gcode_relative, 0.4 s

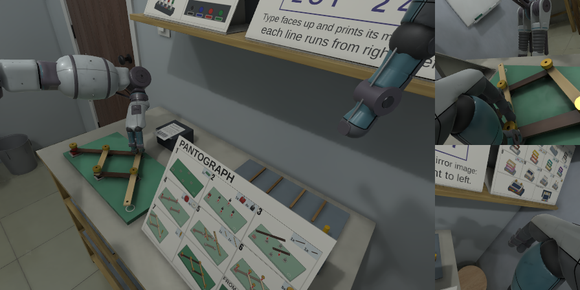R 591 -99 522, 0 -1 -100, 87 -50 0, 119, tips 21 -14 152, 30 130 154, 6 130 155. L 516 620 66, -2 -9 -100, 36 93 -9, 13, tips 29 -42 152, 33 -78 155, 8 -73 153. Base. Camera 334 -136 609, 48 66 -58, 83 -56 6

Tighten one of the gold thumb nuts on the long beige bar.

T2 G91 G1 X0.2 Y-0.5 Z0.1 A-0.3 B0.2 C-5.1 S0.3
T2 M100 (thumb) -2.3 -0.2 0.9
